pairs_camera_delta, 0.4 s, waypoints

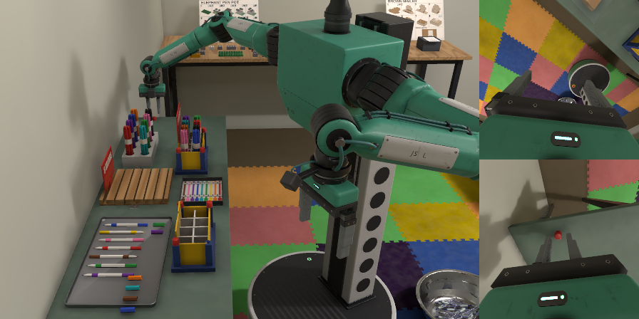R -383 -219 2086, 0 88 48, 100 -2 4, 30. L 154 134 860, 0 88 48, -44 -43 79, 110. Base. Camera 850, 0 -88 -48

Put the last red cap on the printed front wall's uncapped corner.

R: position x=-2 y=+25 z=+9 | L: position x=+0 y=+0 z=+0 | base forward=+0 left=+0 turn_left=+0.0
